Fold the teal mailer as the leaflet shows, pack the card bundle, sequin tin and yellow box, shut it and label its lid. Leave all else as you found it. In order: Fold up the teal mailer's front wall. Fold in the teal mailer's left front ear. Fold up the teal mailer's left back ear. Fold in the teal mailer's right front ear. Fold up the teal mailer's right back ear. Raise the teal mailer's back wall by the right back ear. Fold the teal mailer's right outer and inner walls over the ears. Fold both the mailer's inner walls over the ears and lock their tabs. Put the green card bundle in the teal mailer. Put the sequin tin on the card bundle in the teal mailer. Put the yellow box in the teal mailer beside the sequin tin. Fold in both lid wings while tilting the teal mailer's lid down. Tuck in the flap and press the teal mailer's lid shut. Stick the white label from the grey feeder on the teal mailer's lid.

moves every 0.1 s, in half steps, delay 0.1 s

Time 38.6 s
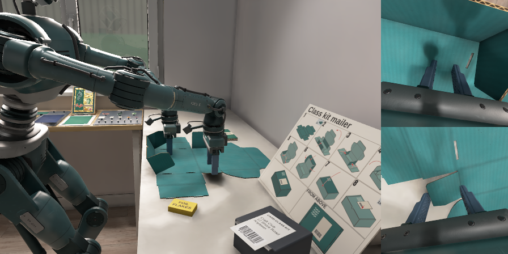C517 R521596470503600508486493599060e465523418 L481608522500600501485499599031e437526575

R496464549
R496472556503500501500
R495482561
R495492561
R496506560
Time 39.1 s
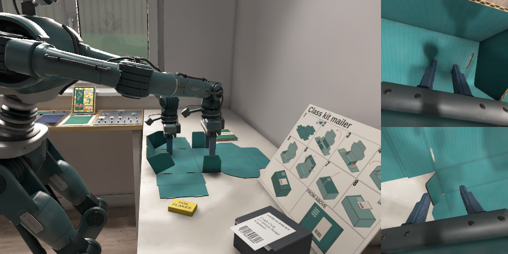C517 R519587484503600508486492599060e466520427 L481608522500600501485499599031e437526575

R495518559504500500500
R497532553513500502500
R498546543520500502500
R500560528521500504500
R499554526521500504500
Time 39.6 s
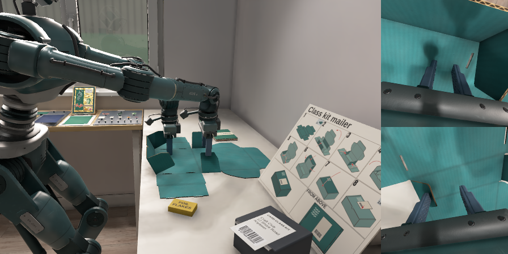C517 R517595497501598520486480597060e464526435 L481608522500600501485499599031e437526576

R500544516513500502500
R502534508
R502520503
R503504501500500500460e502492499
R505484488492500498460
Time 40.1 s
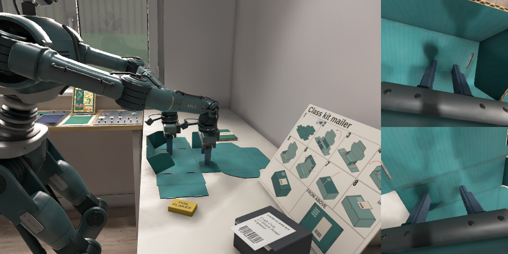C517 R517602499500597525487475596056e463530437 L481608522500600501485499599031e437526575

R508466474482500497462
R510466462480500498500
R511476456482502497500
R517492458484502493500
R521506462489500490500
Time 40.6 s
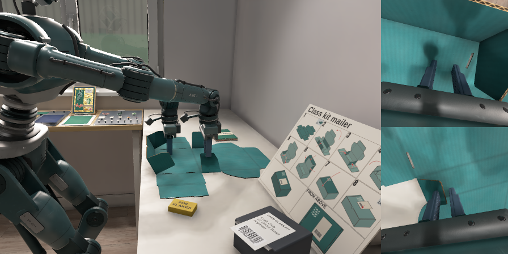C517 R519594489505599510487491599018e465523432 L481608522500600501485499599031e437526575

R523514465491500489500
R525516464493500488500
R523516465493500488500
R523516468494500490500
R515512482496500493500
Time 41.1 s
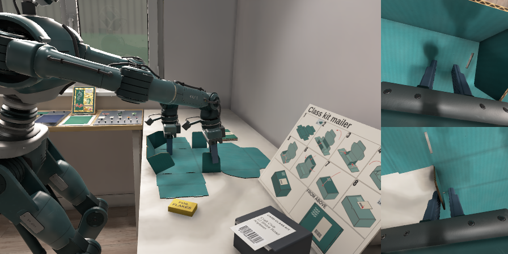C517 R525598479516599503486499599018e465524427 L481608522500600501485499599031e437526575

R506506494
hold
hold
hold
R503502501500500500496
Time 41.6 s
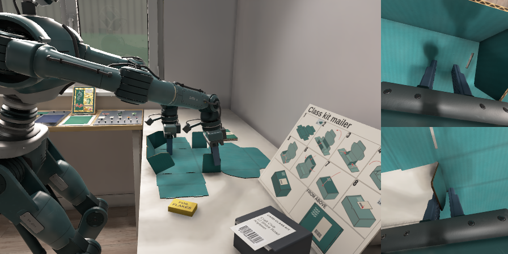C517 R525598479518598502486500599018e465524426 L481608522500600501485499599031e437526575

hold
R503504501501500502496
hold
R503504501500500500497
hold
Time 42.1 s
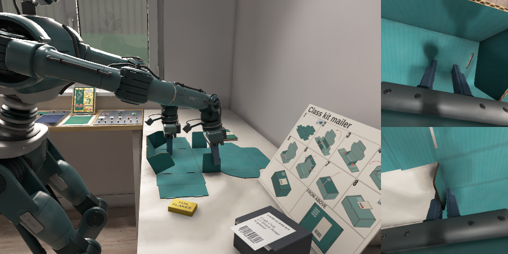C517 R525598479518598502486500599003e465524426 L481608522500600501485499599031e437526575

R502504499498500501497
hold
hold
R503504498500500500506
R501502497
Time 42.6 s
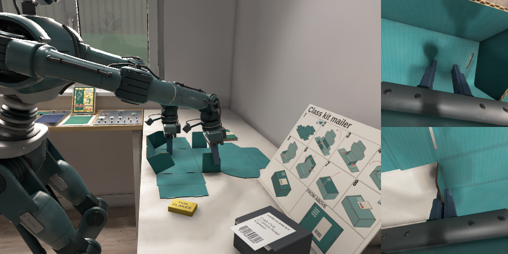C517 R525598479518598503486500599002e465524426 L481608522500600501485499599031e437526575

R488494495
R475484494e504482472
R467480496e504474467
R462480499e502478468
R458484499e500486469
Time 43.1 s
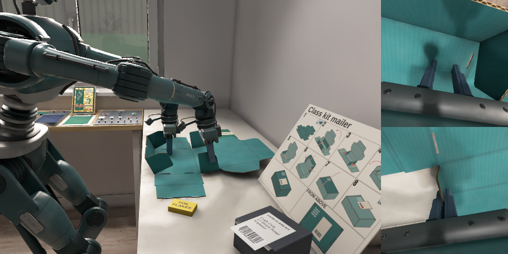C517 R520595477520598502488501599003e465520418 L481608522499600501486499599031e437526575

R454490502e497494472
R453496503501496506500e496496474
R452502505501496506506
R450512506
R450520506
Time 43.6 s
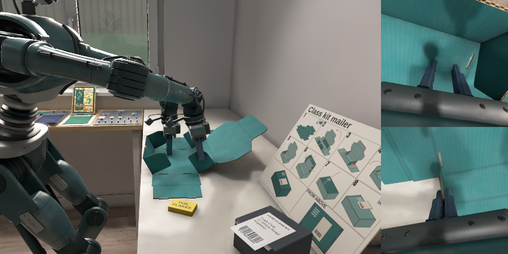C517 R510593475520598501488501599004e464518411 L480608522499600501486499599031e437526575

R451528504
R454536504
R458542504
R463544504
R474536504
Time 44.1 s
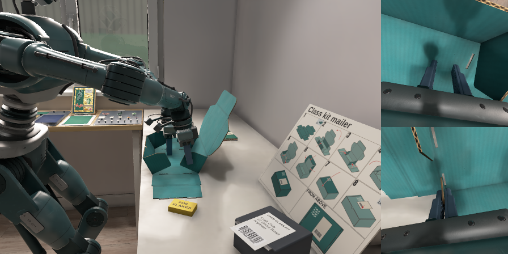C517 R500598474520598502488501599004e463521407 L480608522500600501486499599031e437526575

hold
hold
hold
R491522505
R484530505
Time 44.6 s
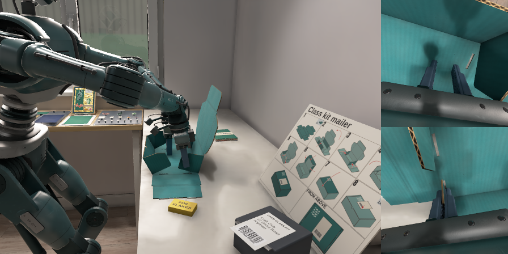C517 R498599474519598502488501599004e463522407 L481608522500600501485499599031e437526575

R484534505
R486532504
hold
R494518506
hold
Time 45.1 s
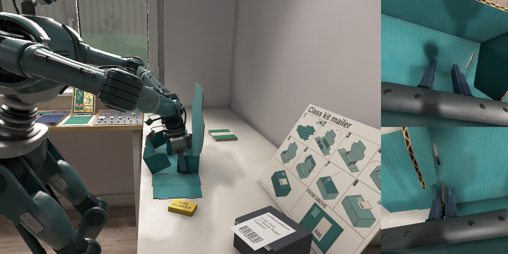C517 R496603474519598502488500599004e462524406 L481608522500600501485499599031e437526575

hold
hold
L505490504500502488500
L509452504501504474514
L511422503501506467500
R496506500497498502506 L508418505503506466500e487452538
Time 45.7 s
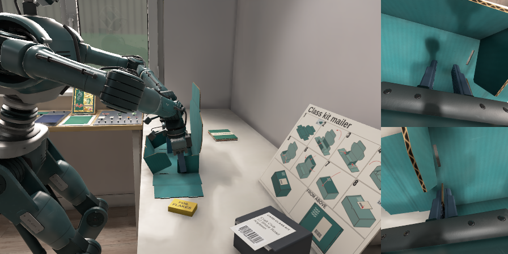C517 R496604474518598503487499599003e462524406 L482601522512599502488500599036e436521581

L506436518503504461500e479462543
L504458530502502457500e469482546
R498506501497498499506 L503476540503500454500e461500549
L501488541504500456500e462510541
L500510531501500467500e470520527
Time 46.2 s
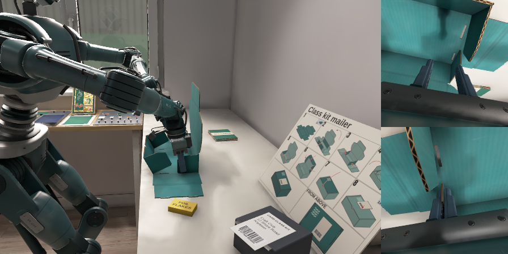C517 R496604474518598503487499599003e462524406 L483587531553585505490500600045e427517593

L501530518501500478500e480528514
L503548510501500490500e493532497
L502558503e499532491
L504552500e503526489
L512538500
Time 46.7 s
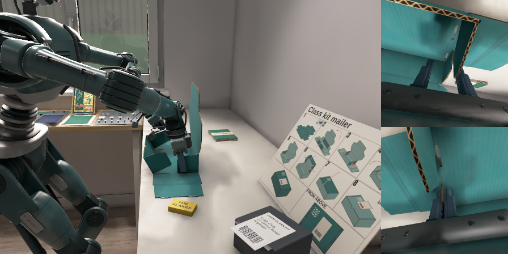C517 R496604474518598503487499599003e462524406 L483598533561579506491500600045e425524593

L517526501
L520518502
L522520501
L522520501
L515518502
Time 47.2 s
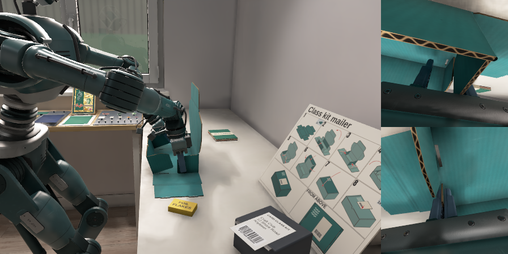C517 R496604474518598503487499599003e462524406 L488603534560580506491500600045e427526590

L508514502
hold
hold
hold
L503512501
L508514502
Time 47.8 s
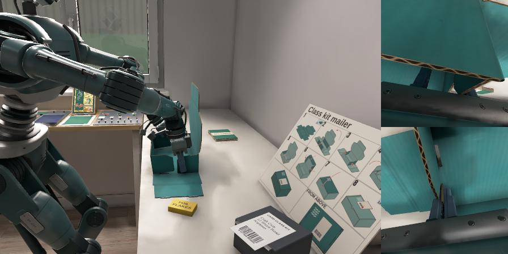C517 R496604474518598503487499599003e462524406 L491604534560580506491500600045e427526590

hold
hold
hold
R497506499497500502490 L497508499499500498460
L497508499499500498460
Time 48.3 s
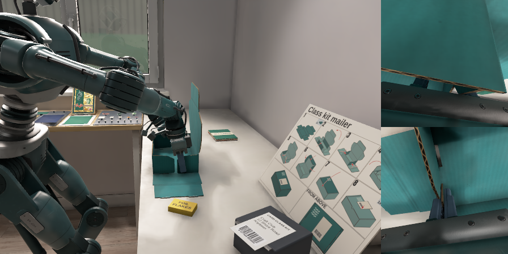C517 R496604475518598503487499599003e462524406 L492604534560580506491500600043e428526589

L496508500501498497460
L496508500501498497466
hold
hold
hold
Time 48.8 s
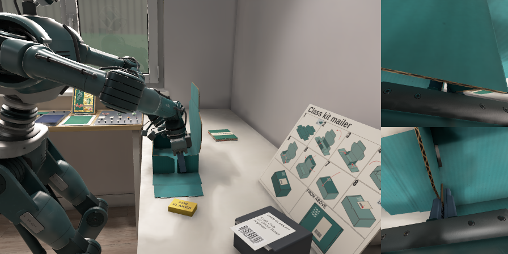C517 R496604474518598503487499599002e462524406 L492604536560580509488498599004e428526589

hold
hold
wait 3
R501506502497498502518
hold
R501504502497498499500
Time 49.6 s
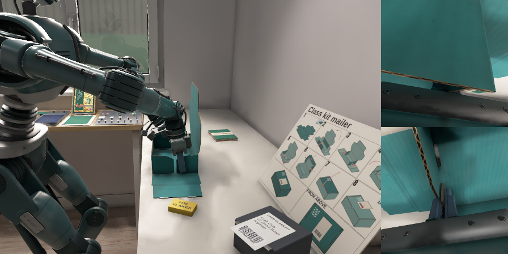C517 R496604474517598503487499599013e462525407 L492604534560579507490499599002e428527589

hold
R500490500
R500470500e505478497
R502448499e505464488
R500432496501500502500
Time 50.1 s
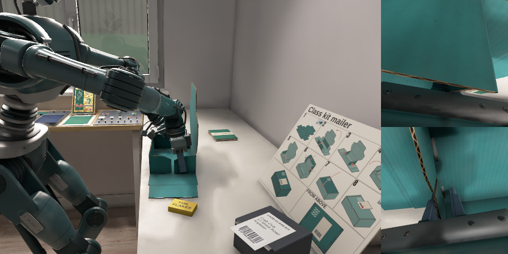C517 R496600474518598502486500599020e463520406 L492604534560579507490499599002e428527589

R496428481507502503480
R489442458514502503500
R486460434521502504500
R483474417525502506500
R488486414524502509500
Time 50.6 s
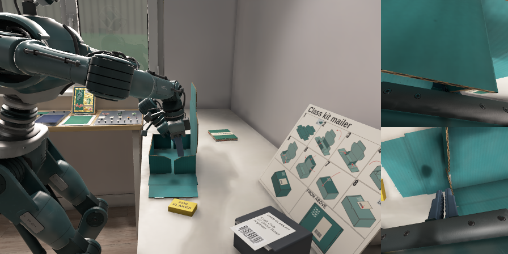C517 R493584463516598514488488598000e454515385 L492604534560579507490499599002e428526589

R499496419524500513500
R513506427520498518500e456496449
R526514434516494523500
R533518438515492526500
R536522439515492526500
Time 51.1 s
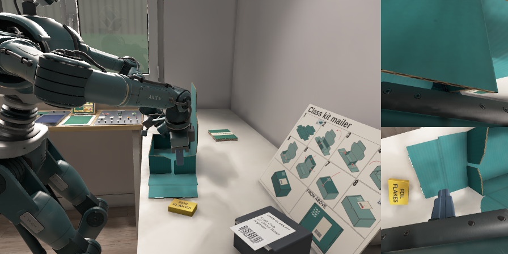C517 R496585442500594533489467594000e444515373 L492604534560579507490499599002e428527589

R537520441515490526500
R538520443515490526500
R529516455511492519500
R514508480505496509500
R504502495
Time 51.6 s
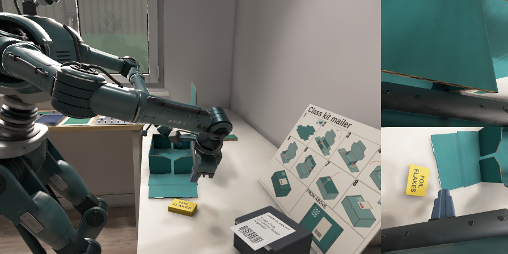C517 R505589428477587544491453588000e450521380 L492604534560579507490499599002e428526589

hold
hold
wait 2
R500498500
hold
R500500500
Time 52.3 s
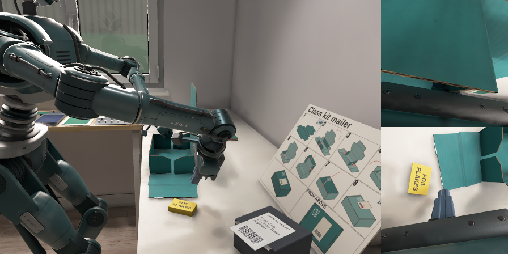C517 R505589428477587544491453588000e449521380 L492604534560579507490499600002e428527589

hold
hold
R495516499500502500500 L500508500492500498500
R488532500 L498508501487500498500
R488540500500504500500 L498508501485500498500
R488538500500504500500 L498508501485500498500
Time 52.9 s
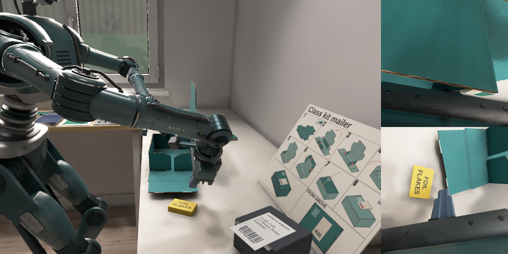C517 R503594428478587544492453588000e448523379 L492604535561579501490506599002e425527592

R488536500500504500500 L500508500487500498500
R490534506e498506501 L500508500487500498500e490500511
R493526523500502500500
R496512537 L499508498
R497496539 L499508498502500499500
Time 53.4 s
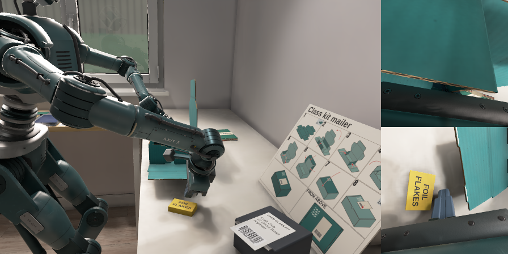C517 R500602432479587545494453588000e448525380 L492604535561579495490514599002e424526594

R499478538500500500540 L499508498504500500500
R499466538500500500540 L499508498506500499500
R497462541500500500540 L500508496507500500500
R493462544499500498540 L500508496509500499500
R490462546501502497540 L500508496509500499500
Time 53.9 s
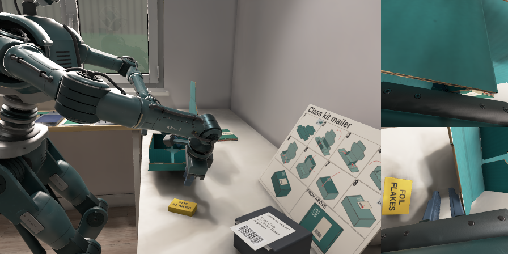C517 R499592444480587545494454588032e450522381 L492604535561579501490506599002e426526592

R484468547501502497532 L498510497510500501500
R477476548500502496500e500484496 L498510497510500501500
R474484550500504493500e500486496
R475490548500504493500e501490497 L499510498503500501500
R475494548500504493500
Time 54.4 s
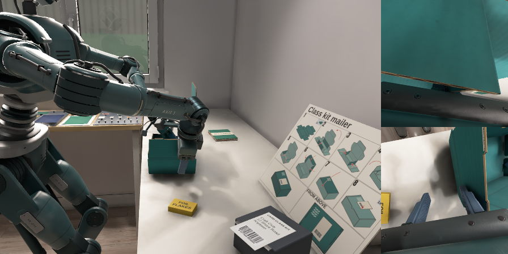C517 R492587457487588545495454588060e450519380 L492604534561579506491500600002e428526589

R479494547502504492500 L498510501
R483498545502506487500
R486502543500508484480
R493508539501508483500
R498514540501506483500
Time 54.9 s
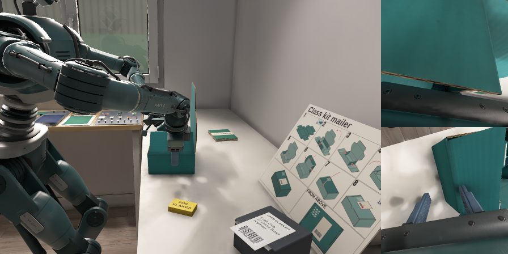C517 R489586467500589546495454588047e450518380 L492604534561579506491500600002e428526589

R502518534498506485500
R501516530496506486500
R504514526492506486500
R505518520487506487500
R506524510480506482500
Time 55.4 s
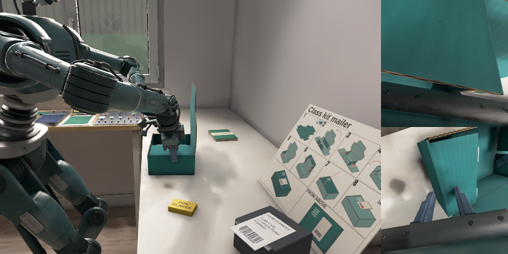C517 R489589474515590541494459591040e453519385 L492604534561579507490499600002e428526589

R509526504473508474492
R512526497470510469500e523506542
R514530492466508467500e523510547
R514534492466506467500e521520551
R512534493469506467500e518524554
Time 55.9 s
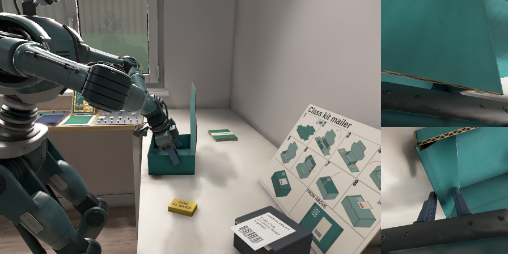C517 R491596475543589516493486599032e459522396 L492604534561579507490499600002e428526589

R510532494472504472500
R510528494474502480500
R508514493489500490500
R506502490503500498476
R503496486507502500500
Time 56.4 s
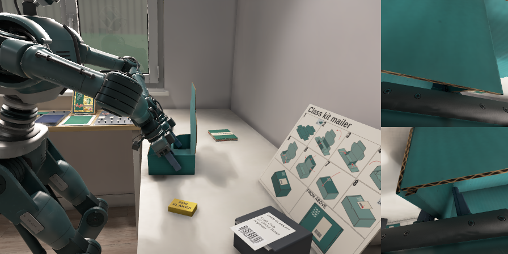C517 R492600474556583504493499600032e460526403 L492604534561579507490499600002e428526589

R502494487505502501500
R503494489498500501500
R503496493493500500500
R501498502493500500500
hold
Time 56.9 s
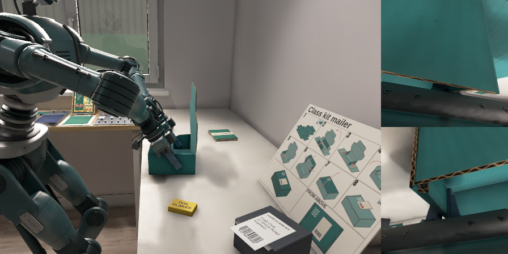C517 R493599472556583503495500600009e460525401 L492604534561579506491500600002e428526589

hold
hold
R498510501
R497518499
R497524499
R496528498
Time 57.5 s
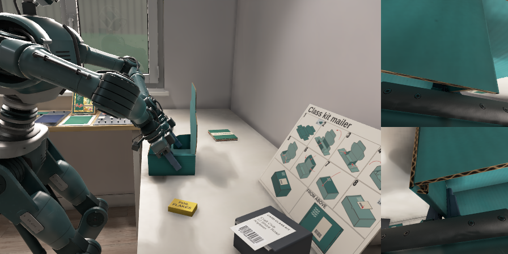C517 R492600472557582504494499600010e460526401 L492604534561579507491499600002e428526589

R495536496
R495536496
R495530496
hold
hold
